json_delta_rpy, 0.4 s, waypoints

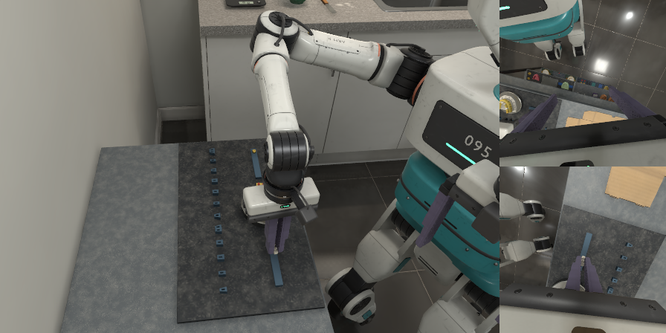R 452 -133 913, 0 0 -100, 96 -28 0, 9. L 322 137 1094, 0 0 -100, 0 100 0, 128. Camera 746 226 1584, -38 -61 -70, -86 51 3

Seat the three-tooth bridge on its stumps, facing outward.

{"right": {"position": {"x": -25.6, "y": -51.6, "z": 38.8}, "rotation": {"roll": -0.1, "pitch": 0.2, "yaw": 27.8}, "grip": 0.00}, "left": {"position": {"x": -0.1, "y": -0.2, "z": 0.2}}}
